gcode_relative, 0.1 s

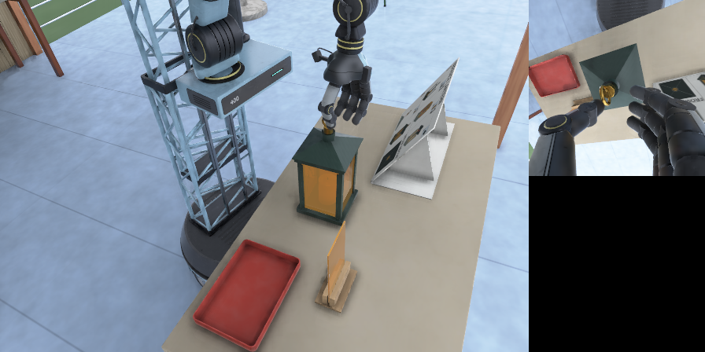R 527 -6 329, -2 -14 -99, 9 99 -14, 41, tips 0 -33 176, 30 30 178, 0 31 179, -30 30 178. Camera 993 -726 927, -54 49 -68, 74 67 -10

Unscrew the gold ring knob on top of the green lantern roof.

G91 G1 X1.1 Y7.7 Z-0.2 A0.0 B0.1 C-2.0 S40.5
